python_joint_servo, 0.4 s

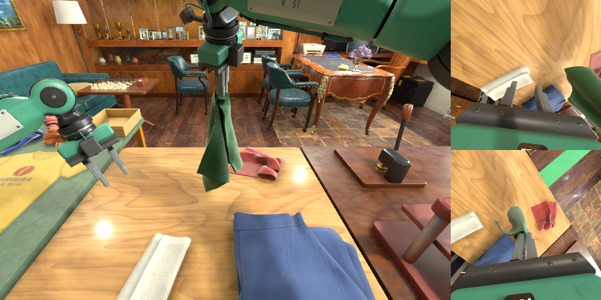R joints 127 10 -100 72 -72 89 -2, 654 9 1178, 34 -1 -94, 83 -47 30, 4. L joints 88 59 -70 104 110 -96 87, 549 278 994, -5 -34 -94, 63 -74 24, 39. Torso joints 511. Base. Head 0 32. Camera 145 2 1323, 85 0 -53, 0 -100 0
right.servo_j([2.219, 0.179, -1.744, 1.251, -1.254, 1.560, -0.037])
right.gripper.move(0.004)
left.servo_j([1.544, 1.025, -1.214, 1.807, 1.915, -1.672, 1.524])
left.gripper.move(0.039)
torso.move(0.511)
base.move(0.000, 0.000, 0.000)
head.move(-0.001, 0.557)

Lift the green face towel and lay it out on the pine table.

right.servo_j([2.227, 0.148, -1.756, 1.224, -1.242, 1.552, 0.169])
right.gripper.move(0.000)
left.servo_j([1.472, 1.071, -1.167, 1.786, 2.027, -1.504, 1.665])
